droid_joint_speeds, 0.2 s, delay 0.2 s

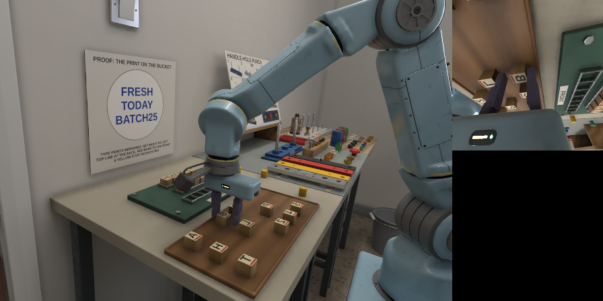R joints -39 20 -9 112 -12 56 103, 437 231 29, 0 -1 -100, 100 0 0, 35. Torso joints 331. Camera 170 663 291, 50 -83 -25, -84 -53 8

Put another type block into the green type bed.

[0.00, 0.00, 0.00, 0.00, 0.00, 0.00, 0.00, 0.70, 0.000]
